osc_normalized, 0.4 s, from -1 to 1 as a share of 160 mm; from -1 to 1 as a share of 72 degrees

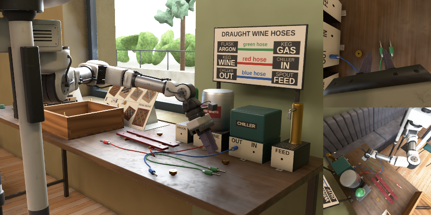R 727 -233 78, 11 -48 -87, -97 -24 1, 31. Base. Camera -224 -923 454, 70 69 -19, 70 -71 0

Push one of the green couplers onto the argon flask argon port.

[-0.047, -0.041, -0.064, -0.002, 0.001, -0.026, 0.44, 0.000, 0.000, 0.000]
